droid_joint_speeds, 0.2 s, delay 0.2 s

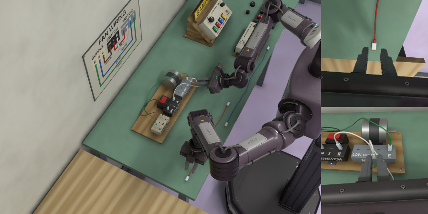R joints 82 33 -116 117 -10 -72 -63, 528 -26 96, 87 12 -48, 14 -99 0, 8. L joints 115 63 -136 120 -80 -14 -127, 370 381 56, 0 34 -94, -100 1 1, 22. Torso joints 700. Base. Camera 88 1097 1667, 28 -48 -83, -88 -48 -2

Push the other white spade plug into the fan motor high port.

[-0.02, -0.17, -0.01, -0.53, 0.03, 0.29, 0.06, 0.96, 0.00, -0.01, 0.00, 0.01, -0.01, 0.00, 0.02, 0.80, 0.000, 0.000, 0.000, 0.00]
